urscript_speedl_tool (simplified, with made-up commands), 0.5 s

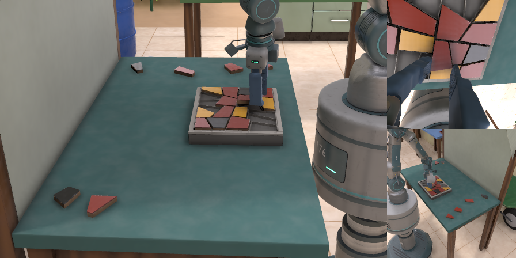R 162 536 1274, 6 98 19, 28 -20 94, 43. Base. Camera 604, -1 45 89, 100 2 0

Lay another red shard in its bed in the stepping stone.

speedl(in_tool([-0.002, -0.001, 0.014, 0.01, 0.00, 0.01]), a=5)
rq_move(146)
set_base([0.000, 0.000, 0.000])
